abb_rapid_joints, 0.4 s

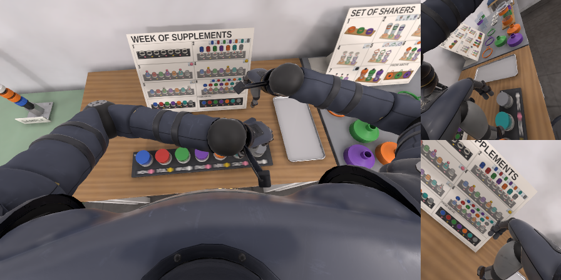R joints 43 54 -65 127 27 -76 64, 464 -181 153, 0 0 -100, 100 9 0, 64, tips 15 7 124, 23 86 125, 7 86 125, -10 40 66, -21 39 59. L joints 53 5 -90 124 28 -83 49, 262 -147 172, 0 0 -100, -46 89 0, 64, tips 15 -7 124, 24 -86 125, 6 -86 125, -10 -41 66, -21 -39 59. Torso joints 809. Base. Head -6 69. Camera 106 -6 674, 36 -4 -93, -10 -100 0
T_ROB_R: MoveAbsJ [42.8,53.8,-65.3,126.6,27.0,-75.6,64.4], vmax, fine, tool0;
T_ROB_R: g_MoveTo 64.2;
T_ROB_R: Set_thumb [14.8,7.0,124.2];
T_ROB_R: Set_index [23.4,85.9,125.0];
T_ROB_R: Set_middle [6.5,86.5,124.8];
T_ROB_R: Set_ring [-9.7,40.1,66.1];
T_ROB_R: Set_little [-21.2,39.2,59.3];
T_ROB_L: MoveAbsJ [52.6,4.9,-90.3,123.7,27.8,-82.6,48.8], vmax, fine, tool0;
T_ROB_L: g_MoveTo 64.0;
T_ROB_L: Set_thumb [14.6,-7.2,124.2];
T_ROB_L: Set_index [23.6,-86.3,125.2];
T_ROB_L: Set_middle [6.4,-86.1,124.7];
T_ROB_L: Set_ring [-9.8,-40.7,66.3];
T_ROB_L: Set_little [-21.2,-39.5,59.1];
Set_torso [809.2];
Set_base [0.0,0.0,0.0];
Set_head [-5.6,68.8];

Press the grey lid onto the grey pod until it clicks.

Stop;
